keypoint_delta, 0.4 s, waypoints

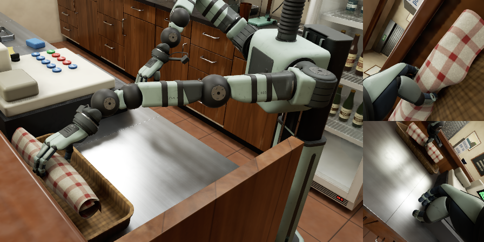R -77 529 1081, 1 100 -1, -76 0 -66, 22, tips 13 22 104, 18 56 106, 3 57 105, -10 57 102. L -278 541 658, -23 94 -26, 65 35 67, 56, tips 14 -11 104, 17 -81 107, 3 -79 106, -11 -78 102. Base. Camera 632, 3 51 86, 100 -7 0

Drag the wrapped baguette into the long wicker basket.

R500500500504500502497500497t500500500i500500500m500500500r500500500 L500499499491496491510506511t500486498i500504501m500507500r500501500 B500500500
